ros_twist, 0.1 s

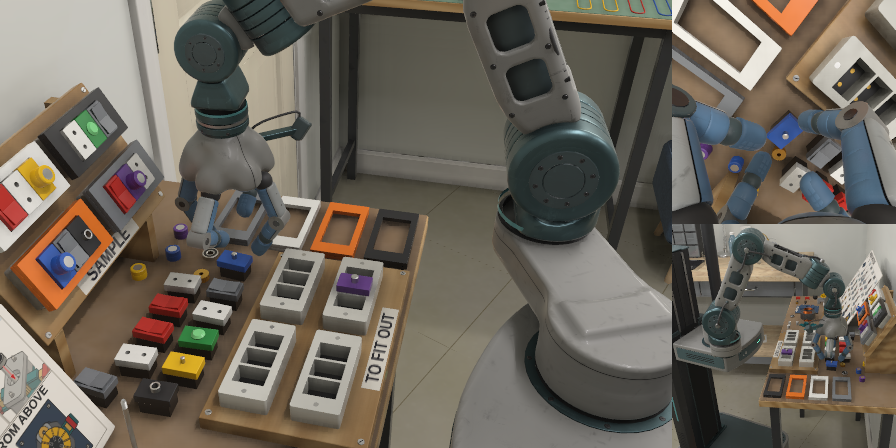R 519 20 909, 0 -1 -100, -20 98 -1, 48, tips 0 -33 129, 33 0 158, 0 34 127, -32 0 158. Base. Camera 37 584 1453, 41 -70 -58, -86 -51 0

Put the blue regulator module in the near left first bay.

twist: {linear: {x: 0.000, y: 0.000, z: 0.000}, angular: {x: 0.00, y: 0.00, z: 0.00}}
gripper: {position: 0.048}
thumb: {thumb_x: 0.000, thumb_y: 0.000, thumb_z: 0.000}
index: {index_x: 0.000, index_y: 0.000, index_z: 0.000}
middle: {middle_x: 0.000, middle_y: 0.000, middle_z: 0.000}
ring: {ring_x: 0.000, ring_y: 0.000, ring_z: 0.000}
cmd_vel: {linear: {x: 0.000, y: 0.000}, angular: {z: 0.00}}
